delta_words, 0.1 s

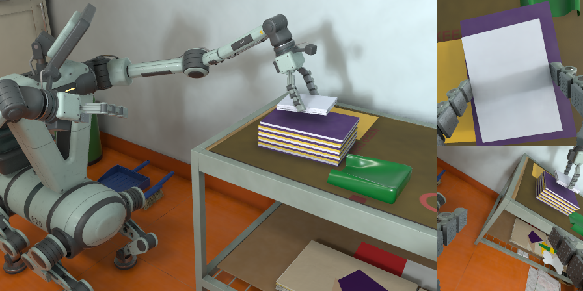R -265 422 963, 53 46 71, 85 -29 -44, 116. L 262 496 1223, 42 87 -24, -49 -1 -87, 109. Camera 1275, 0 46 89, 100 1 0

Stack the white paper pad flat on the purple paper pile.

R right 0 L left 2 down 19 near 1 tipaway 2 tipleft 3 close 12
